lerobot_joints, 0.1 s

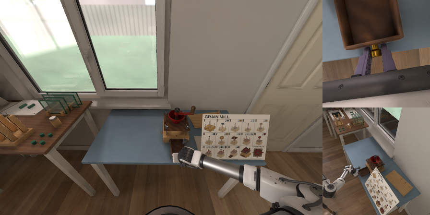R joints 72 92 -120 133 -135 54 64, 646 -30 35, 42 10 -90, 22 -97 0, 21. Torso joints 675. Base. Camera 256 16 721, 79 15 -60, 18 -98 0
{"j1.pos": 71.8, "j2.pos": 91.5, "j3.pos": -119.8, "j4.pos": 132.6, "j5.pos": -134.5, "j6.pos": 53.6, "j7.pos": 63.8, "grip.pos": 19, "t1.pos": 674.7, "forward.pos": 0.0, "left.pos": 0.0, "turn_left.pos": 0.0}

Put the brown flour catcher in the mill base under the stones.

{"j1.pos": 70.9, "j2.pos": 89.9, "j3.pos": -119.6, "j4.pos": 131.5, "j5.pos": -136.3, "j6.pos": 54.5, "j7.pos": 65.2, "grip.pos": 0, "t1.pos": 674.7, "forward.pos": 0.0, "left.pos": 0.0, "turn_left.pos": 0.0}
